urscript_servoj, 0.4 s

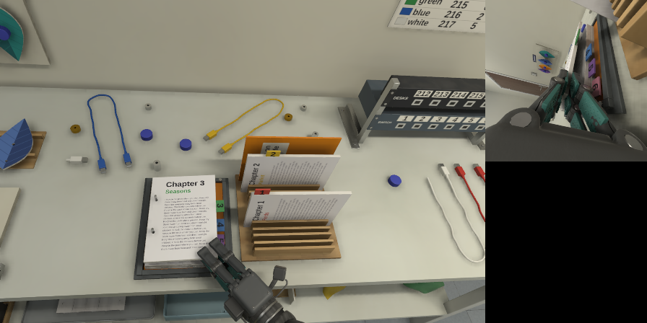R joints 83 43 53 126 88 -28 63, 519 81 856, 19 98 -6, 2 -7 -100, 7. Torso joints 638. Camera 306 -67 1522, 53 29 -80, 60 -79 11
servoj([1.4552, 0.7566, 0.9317, 2.2008, 1.5348, -0.4924, 1.1004])
rq_move(240)
set_torso([0.638])

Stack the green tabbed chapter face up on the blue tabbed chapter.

rq_move(205)
